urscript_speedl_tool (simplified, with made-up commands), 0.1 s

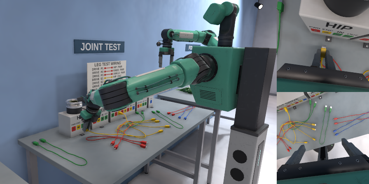R 196 148 1509, 0 100 0, 70 0 72, 110. L -270 477 1129, -31 92 22, 59 1 81, 14. Camera 537, 1 22 97, 100 -4 0

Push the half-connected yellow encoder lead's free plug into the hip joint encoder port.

right: speedl(in_tool([0.000, 0.001, 0.000, 0.00, 0.00, 0.00]), a=5)
right: rq_move(0)
left: speedl(in_tool([0.008, 0.002, 0.009, -0.02, -0.02, 0.00]), a=5)
left: rq_move(255)
